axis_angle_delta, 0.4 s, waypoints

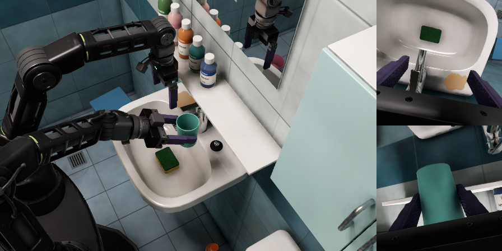R 532 9 1098, 87 -20 -44, 19 98 -6, 64. L 549 199 1067, 0 0 -100, 0 100 0, 110. Camera 212 -549 2028, 29 50 -81, 87 -48 1

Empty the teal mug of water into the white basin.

right position: -4.0 1.1 -8.0; rotation: -0.84 0.53 -0.06 6.8; gripper: 5.4
left position: 0.0 0.0 0.0; rotation: 0.41 -0.91 0.01 0.1
